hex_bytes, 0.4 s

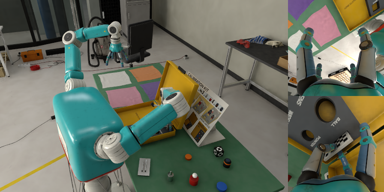R 125 892 1036, -1 100 0, 94 0 35, 2, tips 0 -8 122, 75 0 122, 0 8 122, -75 0 122. L -177 595 1288, 0 100 0, 52 0 -86, 126, tips 0 73 123, 73 0 123, 0 -73 123, -73 0 123. Base. Camera 952, 0 56 83, 100 1 0

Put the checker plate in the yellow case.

800800800800800800F5080074486980080080080090489D800800800800800800800800800000800800800800800800800800800800800800800800800
